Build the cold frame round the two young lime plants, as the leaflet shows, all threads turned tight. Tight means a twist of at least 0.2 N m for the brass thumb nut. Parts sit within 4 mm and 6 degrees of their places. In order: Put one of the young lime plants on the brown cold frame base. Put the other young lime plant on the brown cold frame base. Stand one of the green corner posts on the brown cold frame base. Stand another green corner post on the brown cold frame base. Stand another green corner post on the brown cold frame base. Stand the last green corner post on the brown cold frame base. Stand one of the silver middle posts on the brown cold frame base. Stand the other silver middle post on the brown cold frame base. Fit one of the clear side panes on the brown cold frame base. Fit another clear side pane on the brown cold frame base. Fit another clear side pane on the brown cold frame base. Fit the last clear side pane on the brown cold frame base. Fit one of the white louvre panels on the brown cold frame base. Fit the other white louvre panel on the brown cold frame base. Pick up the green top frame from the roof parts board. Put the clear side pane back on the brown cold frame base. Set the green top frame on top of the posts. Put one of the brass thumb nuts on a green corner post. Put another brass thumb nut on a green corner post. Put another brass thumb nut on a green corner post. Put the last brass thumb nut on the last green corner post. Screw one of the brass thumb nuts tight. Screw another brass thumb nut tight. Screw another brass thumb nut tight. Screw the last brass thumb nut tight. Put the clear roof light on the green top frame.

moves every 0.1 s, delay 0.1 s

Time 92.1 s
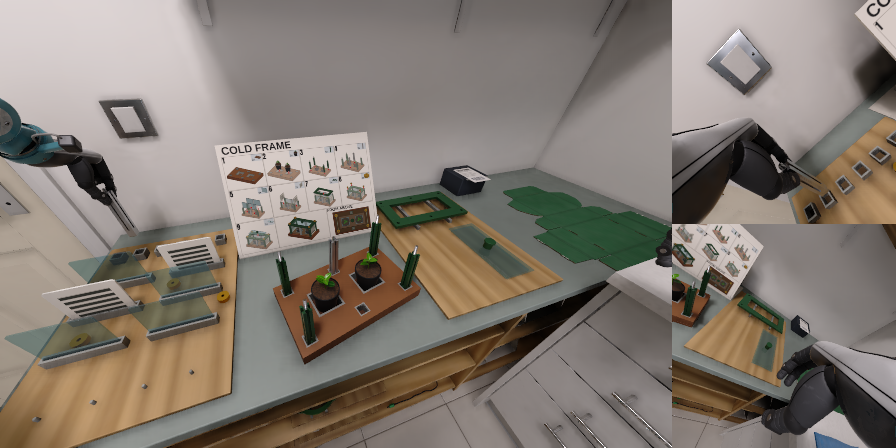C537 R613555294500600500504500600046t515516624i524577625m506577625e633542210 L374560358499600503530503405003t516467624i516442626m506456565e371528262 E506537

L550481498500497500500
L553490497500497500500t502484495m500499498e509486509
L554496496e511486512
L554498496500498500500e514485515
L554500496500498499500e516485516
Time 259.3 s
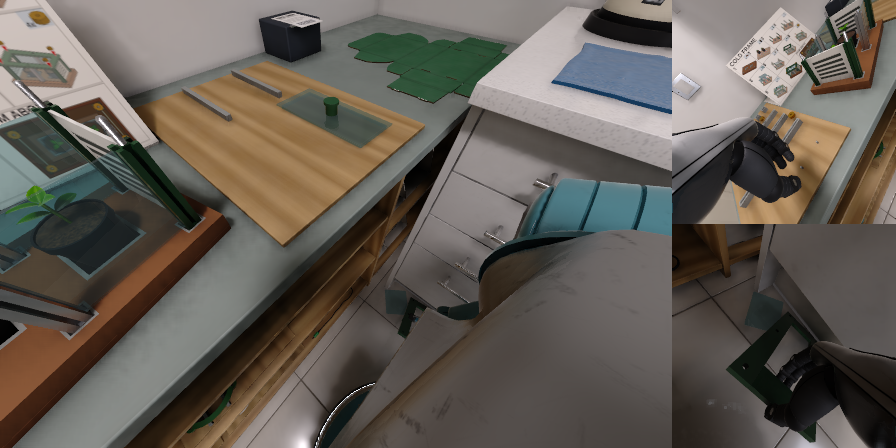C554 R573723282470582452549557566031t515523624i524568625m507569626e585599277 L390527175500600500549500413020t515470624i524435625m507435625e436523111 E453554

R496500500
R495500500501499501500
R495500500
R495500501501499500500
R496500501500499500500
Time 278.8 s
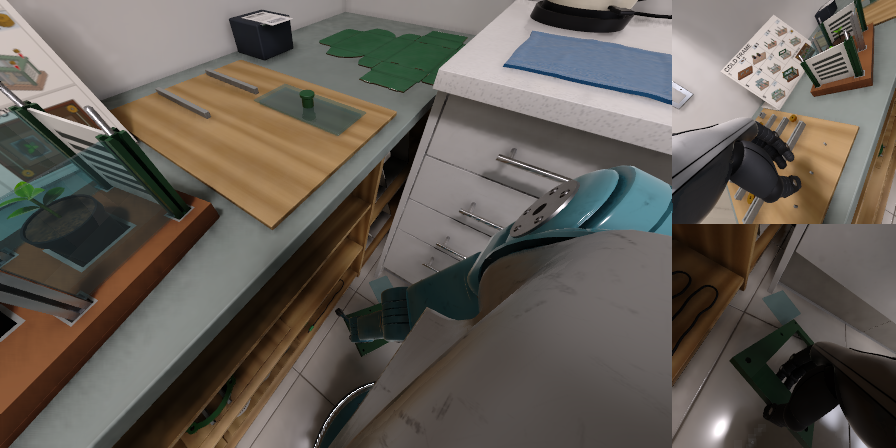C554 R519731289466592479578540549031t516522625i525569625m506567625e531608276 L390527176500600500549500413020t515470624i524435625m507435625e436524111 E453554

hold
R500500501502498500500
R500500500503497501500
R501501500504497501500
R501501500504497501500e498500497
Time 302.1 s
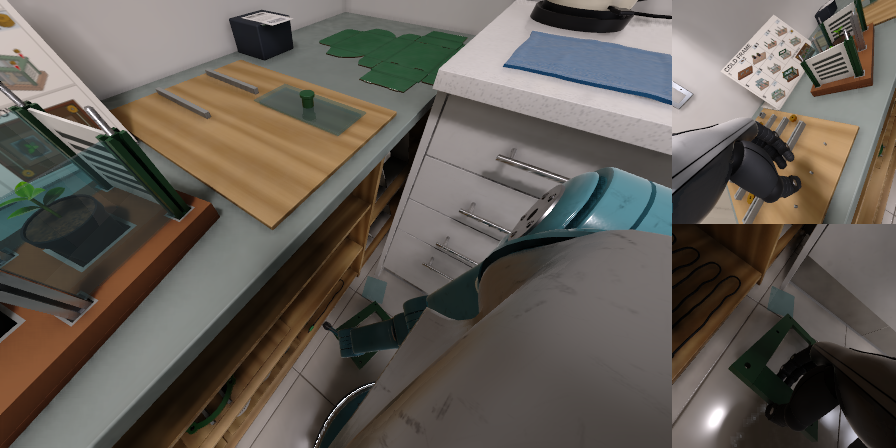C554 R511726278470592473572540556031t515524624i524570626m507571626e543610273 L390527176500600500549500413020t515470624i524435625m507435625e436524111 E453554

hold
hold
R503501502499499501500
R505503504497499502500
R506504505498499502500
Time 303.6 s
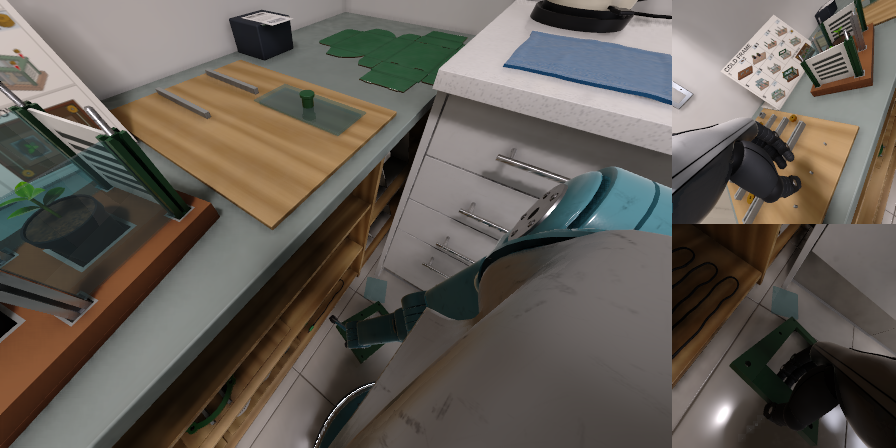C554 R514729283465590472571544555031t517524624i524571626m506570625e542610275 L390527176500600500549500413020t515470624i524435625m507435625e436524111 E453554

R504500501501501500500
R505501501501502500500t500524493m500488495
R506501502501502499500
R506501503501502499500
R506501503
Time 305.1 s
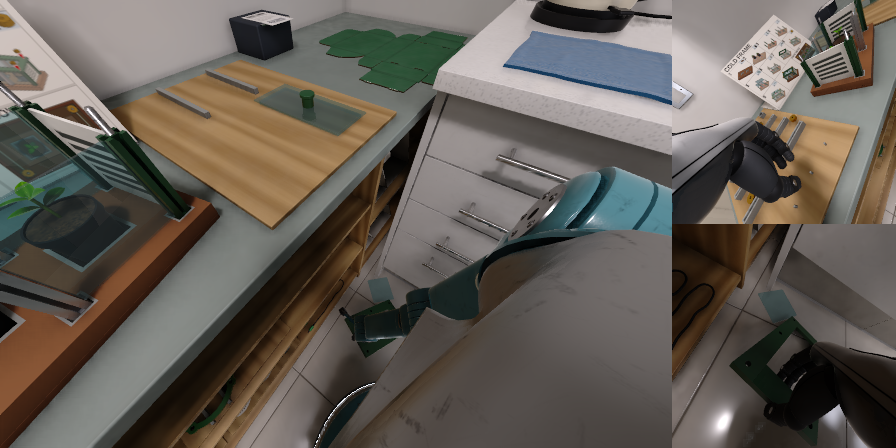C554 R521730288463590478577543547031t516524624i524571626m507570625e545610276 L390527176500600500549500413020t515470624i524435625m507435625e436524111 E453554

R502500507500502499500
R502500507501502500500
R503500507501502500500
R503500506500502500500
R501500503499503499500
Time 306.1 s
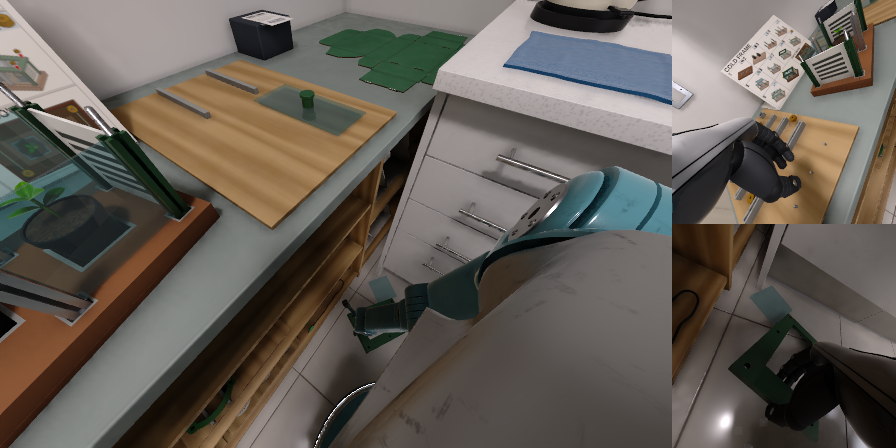C554 R522730292462590480582543539031t515524624i524570625m507571625e544610278 L390527176500600500549500413020t515470624i524435625m507435625e436524111 E453554

R490497496500502500500
R488497496500502500500
R491498498
R497499500500501500500
hold
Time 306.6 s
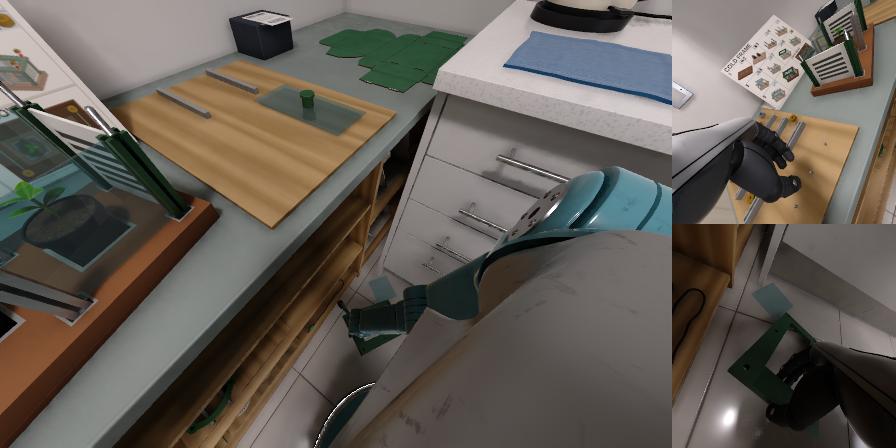C554 R517729290461590480583544535031t513525624i524570625m507571625e543610277 L390527176500600500549500413020t515470624i524435625m507435625e436524111 E453554

hold
hold
R500501500
R500501500500501499500
R500502500
R500502500500501499500t504524493m499486495
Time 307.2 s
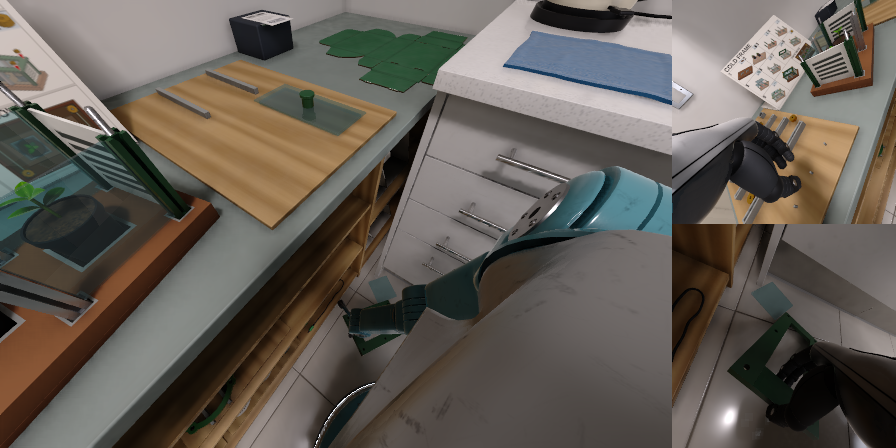C554 R518729290460590480583544534031t513525624i524570625m507571625e542610277 L390527176500600500549500413020t515470624i524435625m507435625e436524111 E453554

R499502502501501499500
R497502505
R497502506
R497500504502499500500e472494502
R499500503e492498500
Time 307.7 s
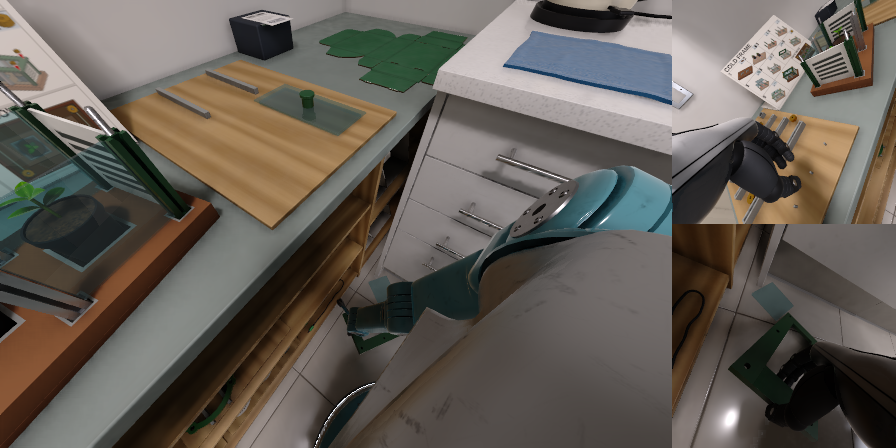C554 R517731292460590482583544533031t515524624i524570625m507571625e533608279 L390527176500600500549500413020t515470624i524435625m507435625e436524111 E453554

R499500501502498500500e511503499
R501500500502498500500e513503499
R500500500502498500500e505501499
R500500501502498500500e498500499
R500500501502498500500e494499498
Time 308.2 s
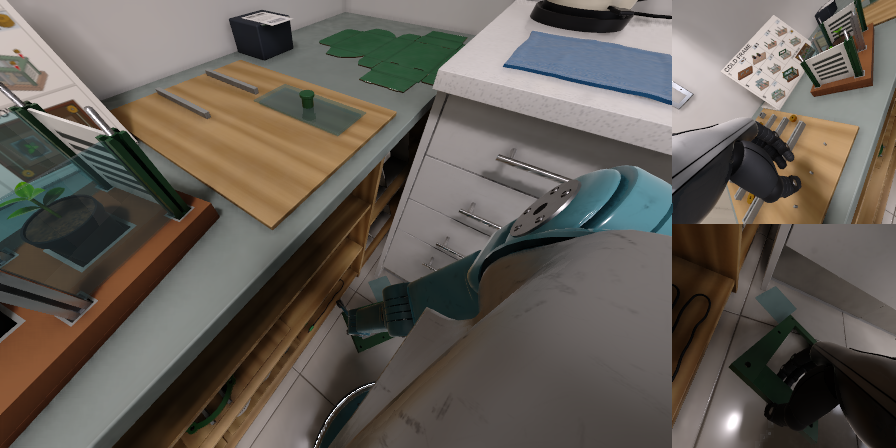C554 R516731293460590484582543537031t516524624i524570625m507570625e533608278 L390527176500600500549500413020t515470624i524435625m507435625e436524111 E453554

R500500501502498500500e496499498
R500500500502498500500e499500498
R500500500502497500500
R499500500502497501500
R500500500502498501500
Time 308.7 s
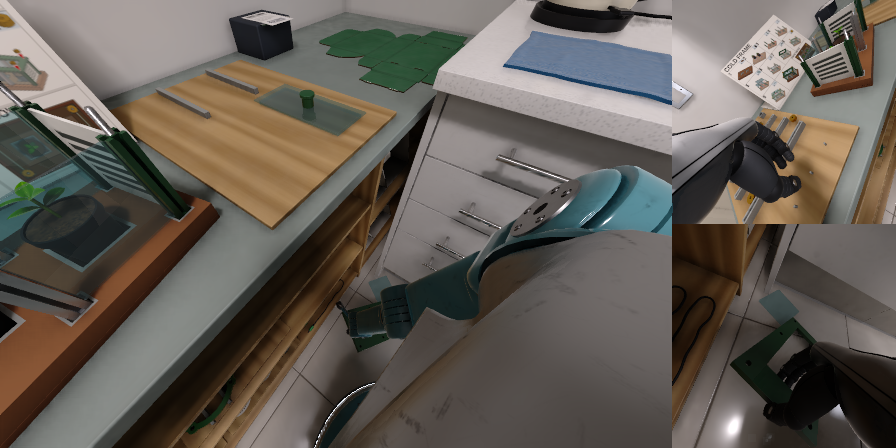C554 R516731293460590485580543541031t517524624i524571625m507570625e533608278 L390527176500600500549500413020t515470624i524435625m507435625e436524111 E453554

R500500501502498501500
R500500501502498500500t498524493m499489496
hold
hold
hold
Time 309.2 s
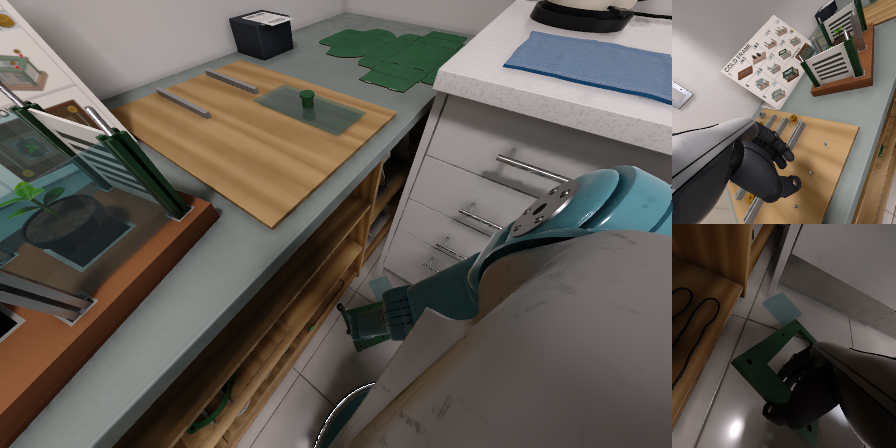C554 R516731293459590486579543545031t518524624i523571625m506569625e533609277 L390527176500600500549500413020t515470624i524435625m507435625e436524111 E453554

Rt496524493
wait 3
R500500500501498500500
hold
R500500500502497500500
R500500501502497499500t495524492
R500500500502497499500
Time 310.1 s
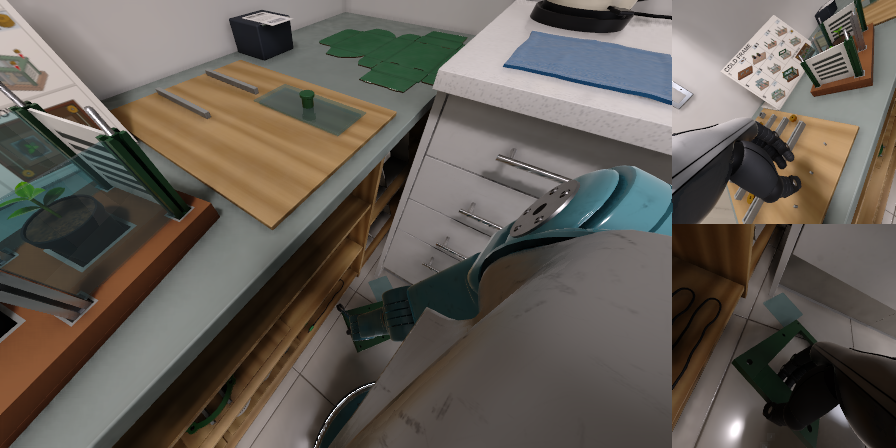C554 R516731293459590486578543546031t518524624i523571625m506569625e533609277 L390527176500600500549500413020t515470624i524435625m507435625e436524111 E453554

R500500501502497500500
R500500500
hold
Rt494524493
hold
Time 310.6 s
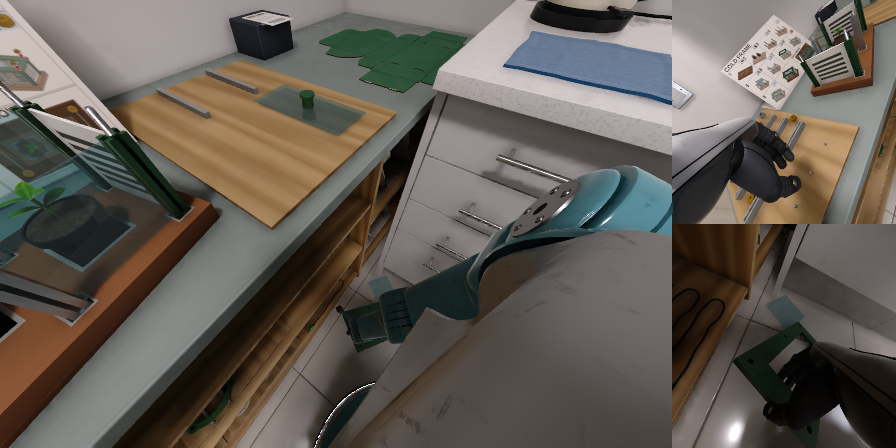C554 R516731293459590486577542549031t517524624i523571625m506569625e532608276 L390527176500600500549500413020t515470624i524435625m507435625e436524111 E453554

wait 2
Rt493524492
hold
R500499500502499500500e507502500
Re515503499
R500498499503499500500
R500496499
R500496498503499500500t493524492i500485496
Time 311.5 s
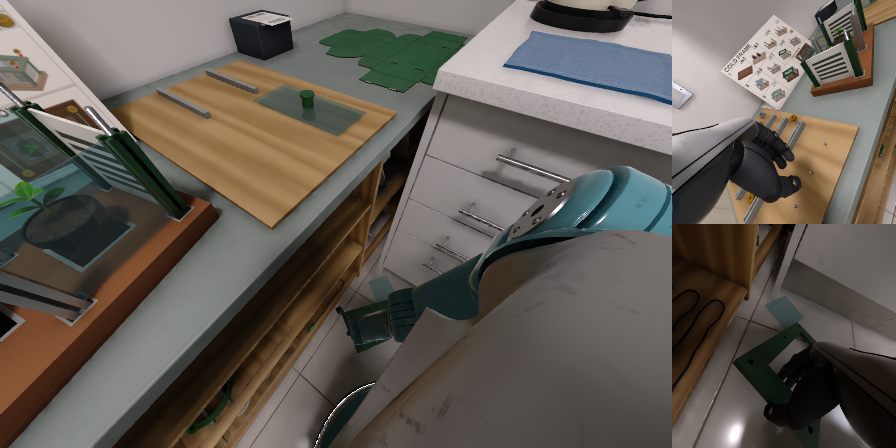C554 R516731292459591488577541549031t516524624i523571625m506569625e537609276 L390527176500600500549500413020t515470624i524435625m507435625e436524111 E453554

R501496498502498500500
R501496498
R501495498501497500500
R502496497501496500500
R503496496501496499500
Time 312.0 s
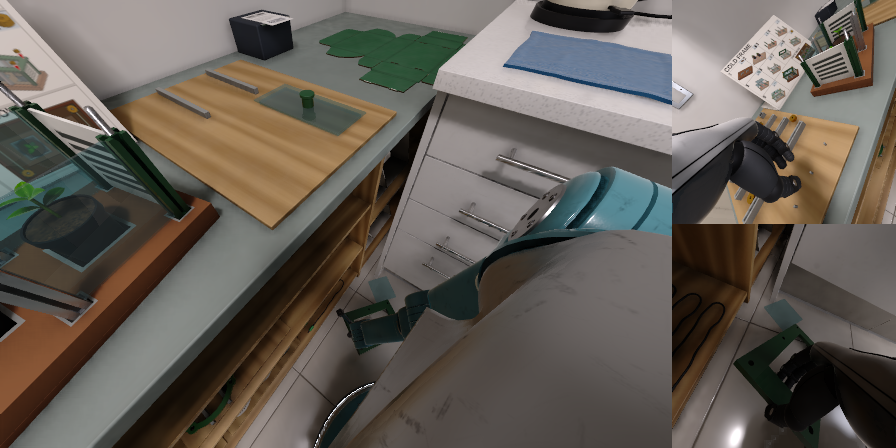C554 R516729291459591489576540551032t515524624i524571626m506569625e545610275 L390527176500600500549500413020t515470624i524435625m507435625e436524111 E453554

R503496495501496499500
R503495496502495499500
hold
hold
hold
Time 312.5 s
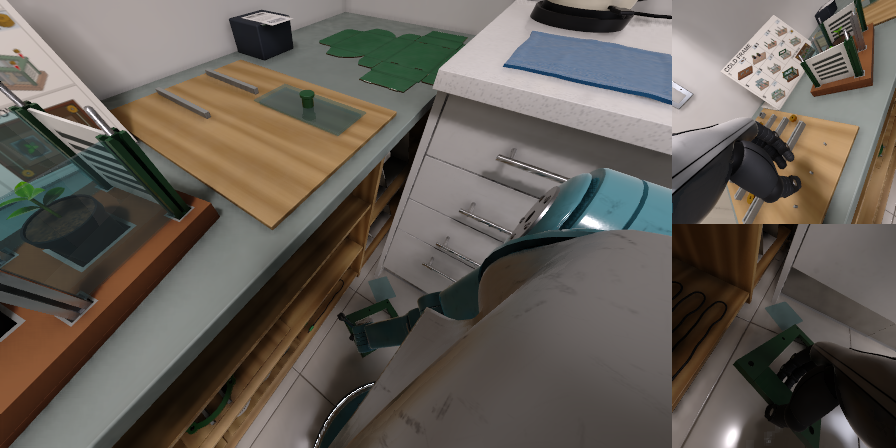C554 R518727289461591487573539555032t515524624i524571626m506569625e551610275 L390527176500600500549500413020t515470624i524435625m507435625e436524111 E453554

hold
hold
R500498500
R499497500502498499500
R499497499
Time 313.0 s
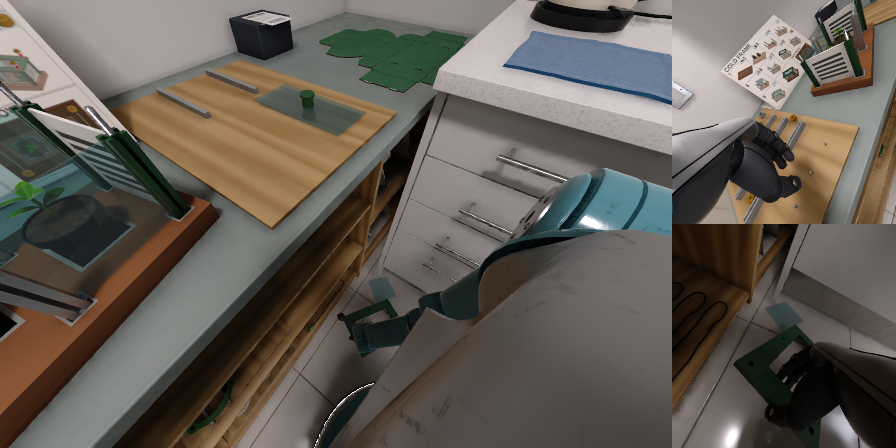C554 R518727289461591487573539555032t515524624i524571626m506569625e551610275 L390527176500600500549500413020t515470624i524435625m507435625e436524111 E453554

R498497499
R500497499501498499500
R500497499502498498500
R500497499
R500497499502497499500
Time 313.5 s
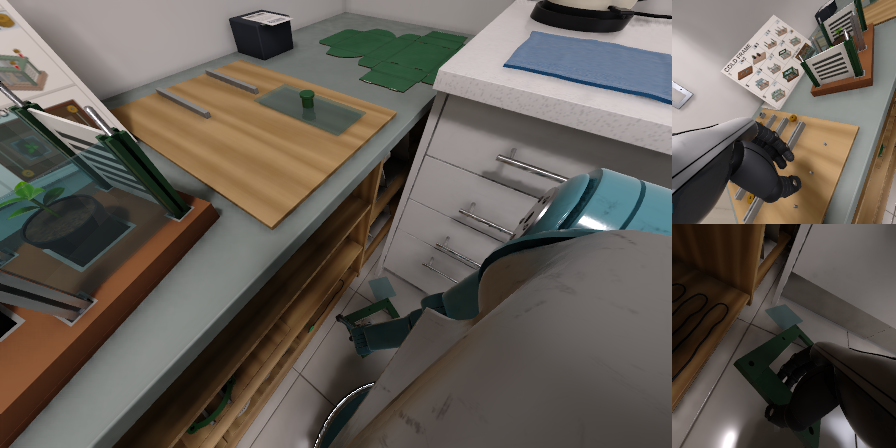C554 R517725288463592488574537557032t514524624i524571625m506569625e552610274 L390527176500600500549500413020t515470624i524435625m507435625e436524111 E453554

R500497499
R499497499501497499500
R500498499501497499500
R501498499501497499500e502499504
hold
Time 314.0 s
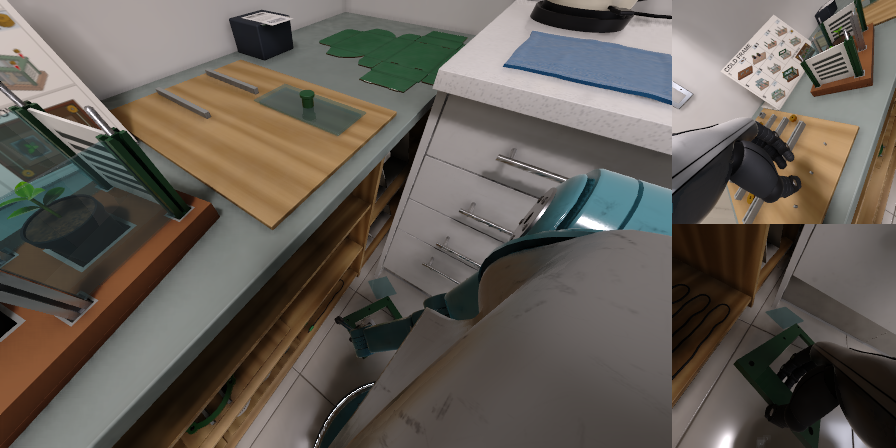C554 R517724287465593488573535559032t514524624i524571625m506569625e553610274 L390527176500600500549500413020t515470624i524435625m507435625e436524111 E453554

hold
hold
R500499500
hold
hold
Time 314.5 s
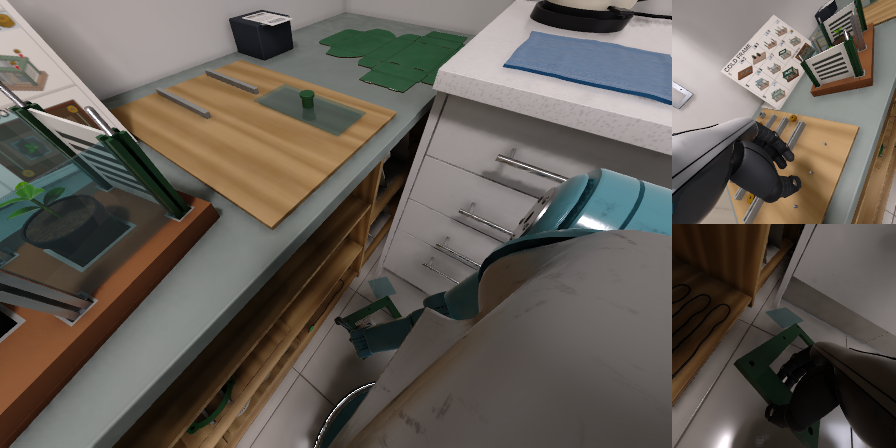C554 R518724287465593488572535560032t514523624i524571625m506569625e554610275 L390527176500600500549500413020t515470624i524435625m507435625e436524111 E453554

hold
R501499499501498499500
R502498498501497498500
R503497497501496498500t496525493m501490497
R503497497502495499500
R504498497502495499500
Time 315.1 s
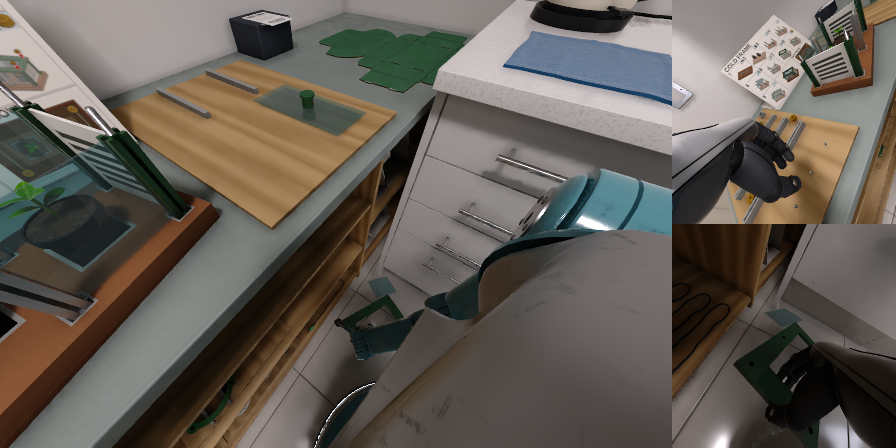C554 R518723286467594488572533561032t514523624i524571625m506569625e555610275 L390527176500600500549500413020t515470624i524435625m507435625e436524111 E453554

R505498497501496499500
R505498497501496499500
R505498496502495500500
R506498496502495500500e509499494
R507498496501495500500t499526492i498487497e509499493
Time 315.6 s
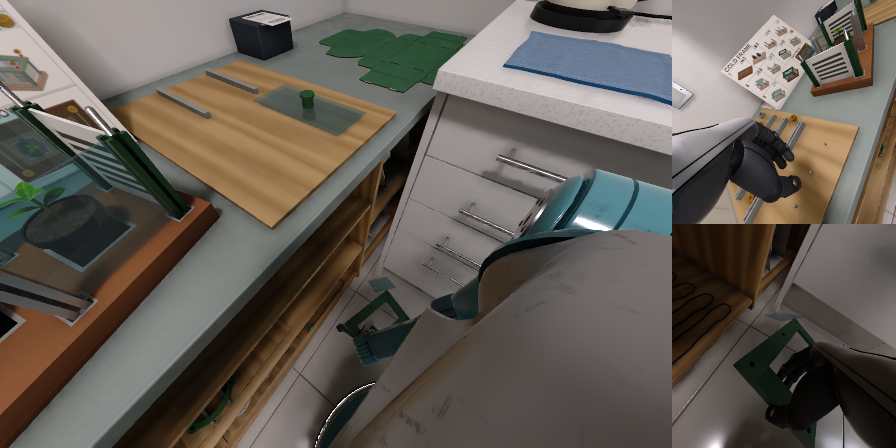C554 R521722285470594488568530567032t513523624i524570625m507569625e558609274 L390527176500600500549500413020t515470624i524435625m507435625e436524111 E453554

R507499497501495500500e509499496
R508499497501495500500e509499498
R509498497501495500500t502526492e510498498
R508498498501496500500e510498497
R505499498500497500500t503526493e506499497
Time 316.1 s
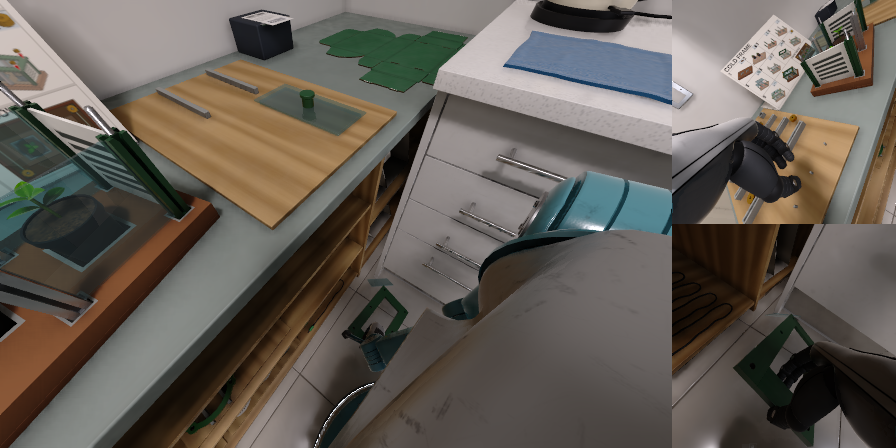C554 R525721283471595488562529573031t511523624i524569625m507569625e563609271 L390527176500600500549500413020t515470624i524435625m507435625e436524111 E453554

hold
R500500500t504525493m499489496
hold
hold
Rt504526492
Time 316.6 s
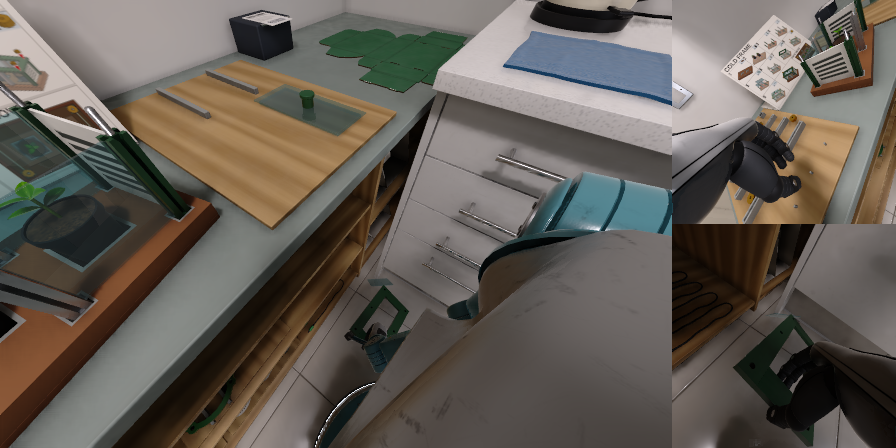C554 R526721282471595487561529574031t512523624i524570625m507570625e564608271 L390527176500600500549500413020t515470624i524435625m507435625e436524111 E453554

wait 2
R502500501501500501500t505526492m499489496
R503500501502500503500
R505500501502500504500e506499493
R505500501502499503500e506499491
R505500500502499503500e506499493
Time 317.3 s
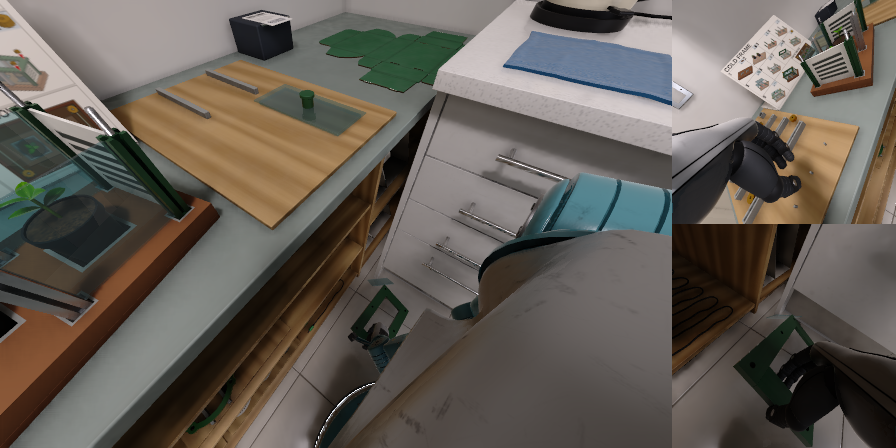C554 R527721283467594489559529575031t513523624i524570625m507570625e565608269 L390527176500600500549500413020t515470624i524435625m507435625e436524111 E453554

R505501500502499503500t505526492e506499495
R506500502501499503500e506498495
R506500501501499503500e506498495
R507499501501498502500e506498496
R507500501501498502500e507498497
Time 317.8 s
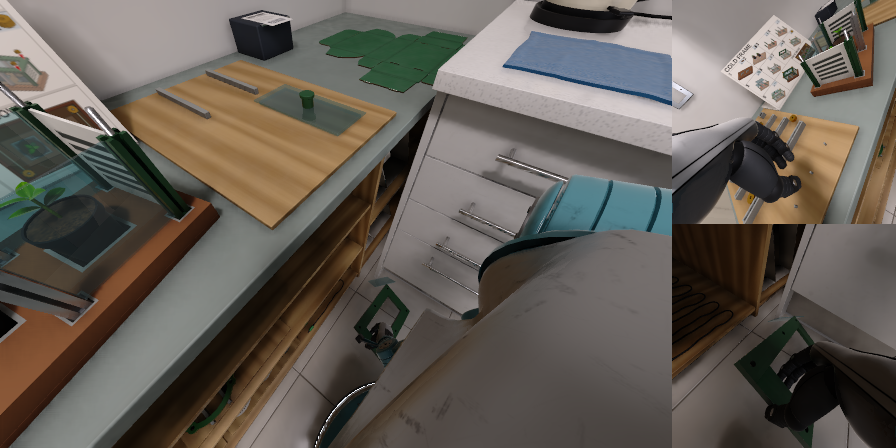C554 R530721283463592491557530577032t514523624i524570625m507569625e568607266 L390527176500600500549500413020t515470624i524435625m507435625e436524111 E453554

Re505499498
hold
R500499500
hold
hold
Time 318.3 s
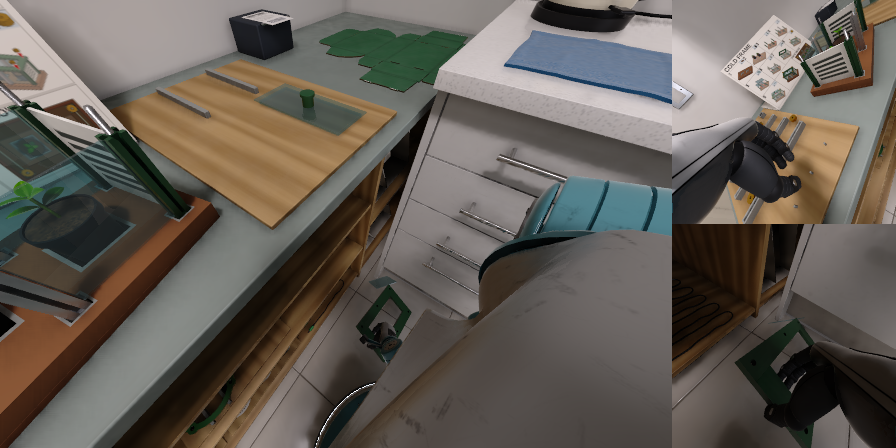C554 R532721283461592492555530578032t515523624i524570625m507569625e570607265 L390527175500600500549500413020t515470624i524435625m507435625e436524111 E453554

hold
hold
hold
R500500500500499500500
hold
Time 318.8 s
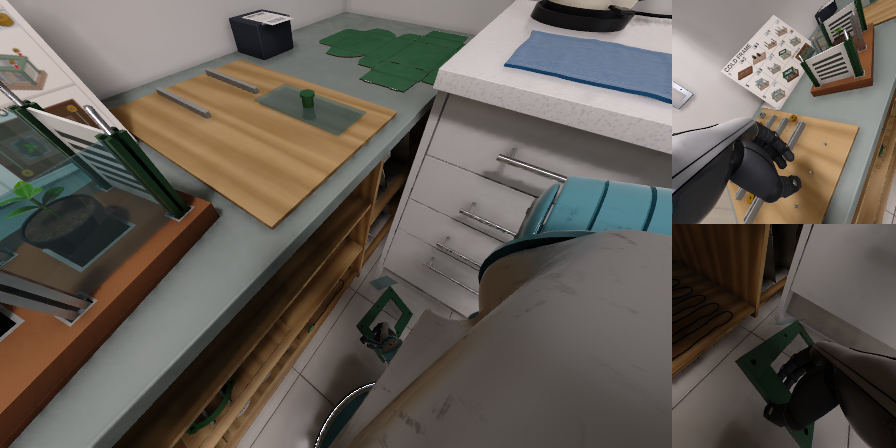C554 R532721283461592491555531578032t516523624i524571625m507569625e571606265 L390527175500600500549500413020t515470624i524435625m507435625e436523111 E453554

hold
R502498500500497498500
R504496500499495497500e507497500
R506495500499494498500e509496498
R506495501499494498500e509496499
